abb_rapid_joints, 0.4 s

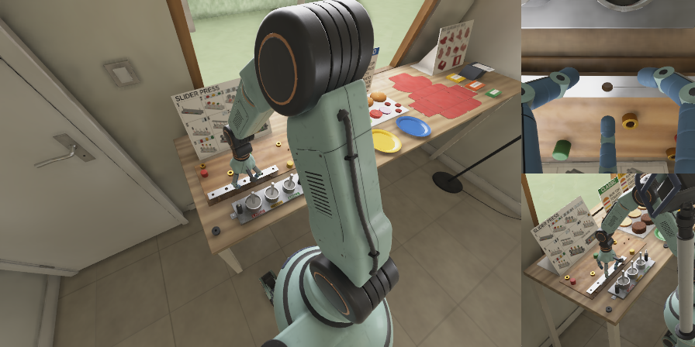R joints -4 24 117 -1 32 -53, 421 28 57, 1 0 -100, 53 85 1, 68, tips 0 -42 147, 36 21 147, -36 21 146. Torso joints 289. Base. Head -30 55. Camera 34 174 670, 50 -29 -82, -50 -87 0
MoveAbsJ [-3.8,23.5,116.9,-0.9,32.0,-53.2], vmax, fine, tool0;
g_MoveTo 67.7;
Set_thumb [0.0,-41.6,146.9];
Set_index [36.3,21.4,146.6];
Set_middle [-36.3,20.7,146.2];
Set_torso [288.9];
Set_base [0.0,0.0,0.0];
Set_head [-30.0,54.7];

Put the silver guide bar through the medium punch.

MoveAbsJ [-3.9,26.5,117.3,-1.5,28.4,-52.1], vmax, fine, tool0;
g_MoveTo 68.0;
Set_thumb [0.0,-42.3,146.7];
Set_index [36.0,21.3,146.5];
Set_middle [-36.4,20.7,146.1];
Set_base [0.0,0.1,0.0];
